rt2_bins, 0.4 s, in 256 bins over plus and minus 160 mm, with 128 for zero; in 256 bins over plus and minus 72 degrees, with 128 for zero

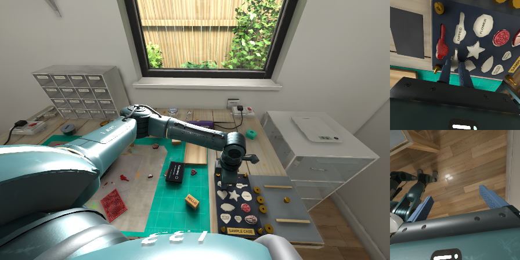R 267 -460 214, -2 0 -100, 31 -95 -1, 110. L 409 72 42, -1 2 -100, -93 -37 0, 19. Base. Head 28 40. Camera 105 39 547, 68 36 -64, 46 -89 0

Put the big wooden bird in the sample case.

0 128 128 128 128 128 128 0 127 128 127 128 128 128 224 128 128 128 128 128
